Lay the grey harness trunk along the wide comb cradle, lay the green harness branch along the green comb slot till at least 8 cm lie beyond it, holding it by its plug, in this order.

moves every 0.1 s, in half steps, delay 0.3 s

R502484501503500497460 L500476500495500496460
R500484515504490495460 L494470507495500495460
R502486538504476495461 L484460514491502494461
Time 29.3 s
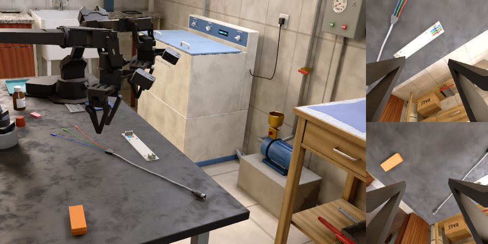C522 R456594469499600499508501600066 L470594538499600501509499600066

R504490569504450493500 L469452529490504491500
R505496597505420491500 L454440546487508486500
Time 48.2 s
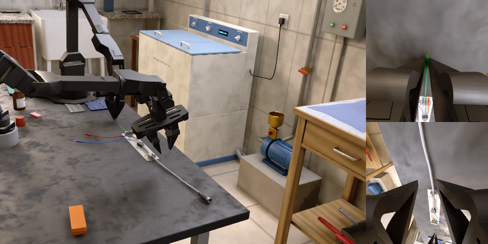C522 R493617496515592535416531455027 L444633578502599483582508557004

hold
hold
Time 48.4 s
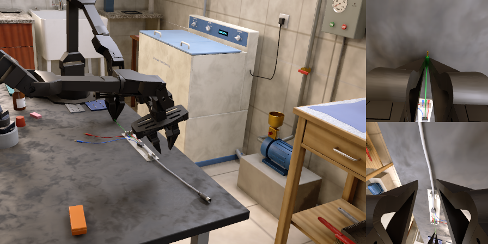C522 R493617496515592535416531455027 L444634578502599484581508558004

hold
hold
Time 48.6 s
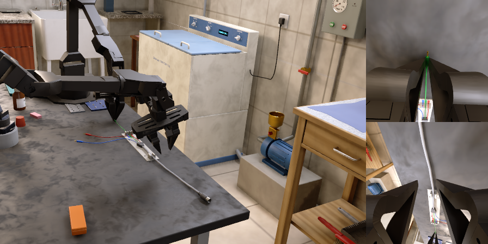C522 R493617496515592535416531455027 L444634578502599484581508558004

hold
R503438497 L502500501500500500524
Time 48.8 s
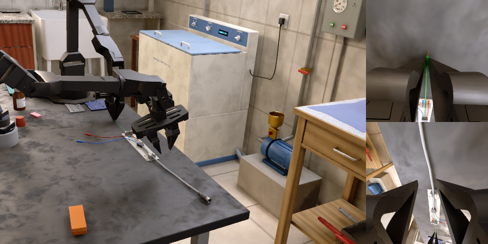C522 R493617496515592535416531455027 L444634578502599484581508558004

R502434492
R500428484 L502498501
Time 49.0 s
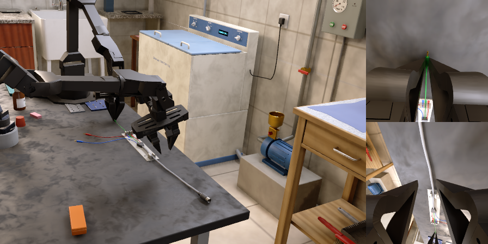C522 R493617496515592535416531455027 L444634578502599484581508558004

R502422476 L502492501
R506420471 L505474497499500498500
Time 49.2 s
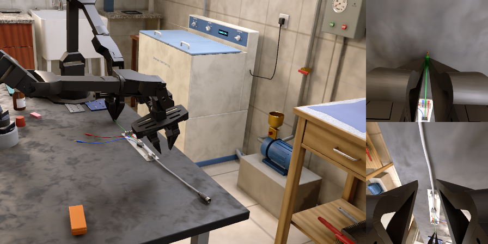C522 R493617496515592535416531455027 L444634578502599484581508558006

R507422467 L508448494495500495500
R508424465 L511406491
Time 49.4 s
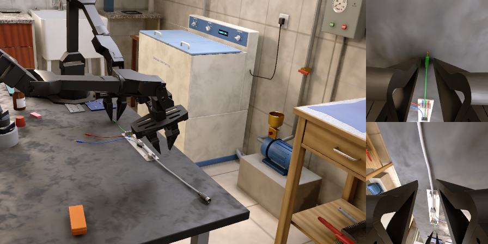C522 R492617495515593535416530455027 L444634578502599484581508558024

R506426464 L511368489491500489500
R506426464505500491500 L501356502
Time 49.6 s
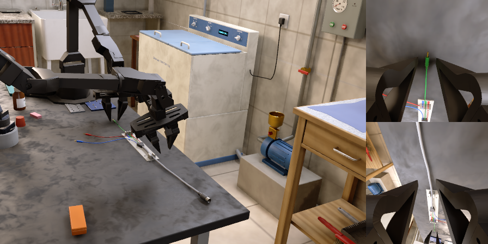C522 R492615493515592535416531455027 L443634579502599484581508557028

R506426464 L484364521492500492500
R508428465 L461390545
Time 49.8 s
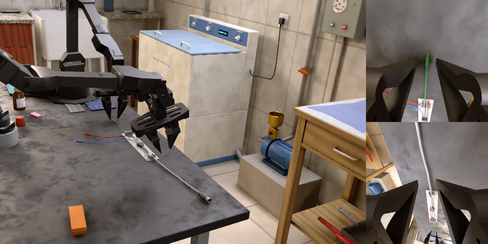C522 R493614491515592535416531455027 L443631579501599485581508558028

R508430465 L445418564495500495500
R506432469 L439450571497500497500
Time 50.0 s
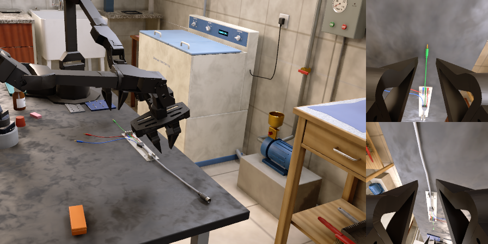C522 R493613488515592535416531455027 L443621579502599484581507558028

R505436474 L445472564
R505438483 L463484544
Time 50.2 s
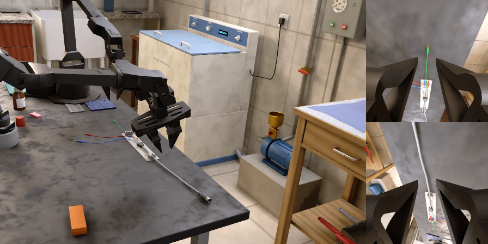C522 R494611485515593535416531455027 L441613581503599483582507557028

R503442490
hold
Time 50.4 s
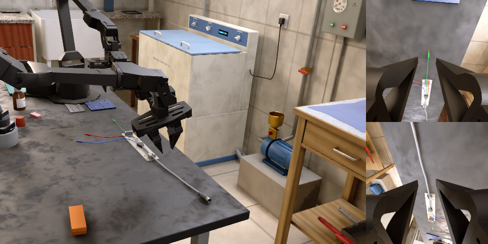C522 R494610483515593535416531455027 L436609587503599483582507557028

hold
hold
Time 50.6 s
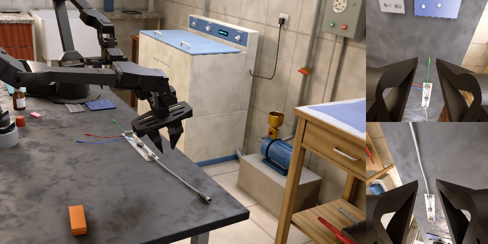C522 R494610481515593535416531455027 L432608591503599483582507557028

hold
L499488502
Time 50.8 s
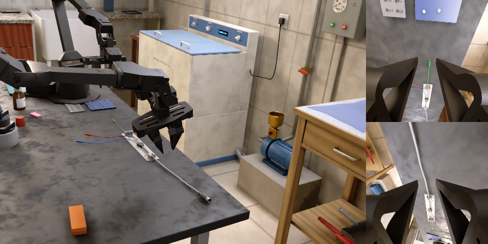C522 R495610481515593535416531455027 L432608592503599483582507557028

hold
hold
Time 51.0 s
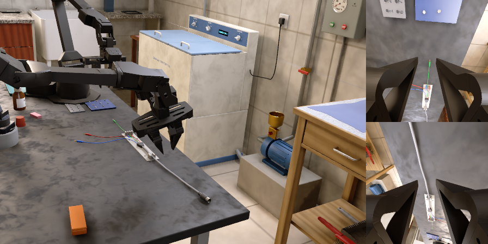C522 R495610481515593535416531455027 L431608592503599483582507557028

hold
hold
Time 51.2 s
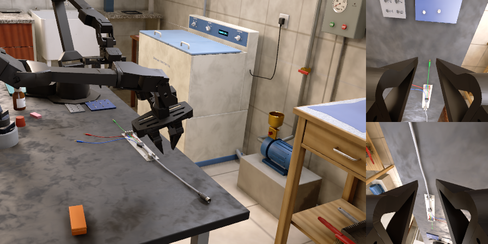C522 R495610481515593535416531455027 L431608592503599483582507557028

hold
hold
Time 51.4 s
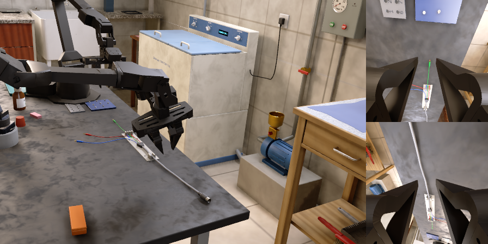C522 R495610481515593535416531455027 L431608592503599483582507557028

hold
hold
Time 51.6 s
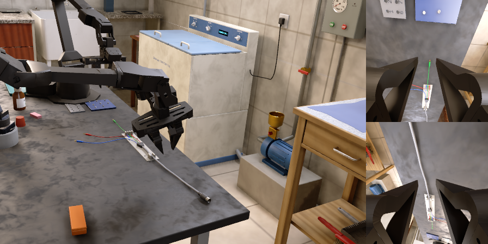C522 R495610481515593535416531455027 L431608592503599483582507557028

done
